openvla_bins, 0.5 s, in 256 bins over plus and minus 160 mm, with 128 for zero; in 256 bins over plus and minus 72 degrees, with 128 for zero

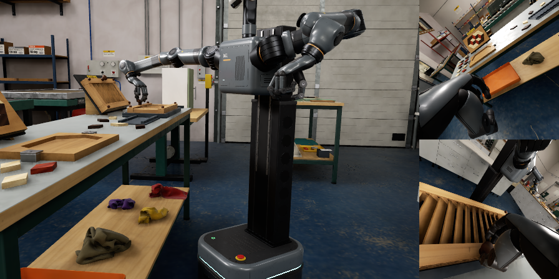R -409 -238 2076, -1 99 14, 76 10 -64, 32, tips 17 22 124, 26 71 124, 6 71 124, -13 40 67. L 227 -113 1033, -2 99 16, 99 0 11, 12, tips 18 -27 107, 26 -66 109, 6 -44 75, -13 -40 67. Base. Camera 1051, 2 -99 -17

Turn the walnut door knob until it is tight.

129 127 128 127 151 132 65 128 128 128 128 122 128 128 125 128 128 128 128 128 128 128 128 128 128 31 128 128 128 128 128 128 128 128 128 128 128 128 128 128 128
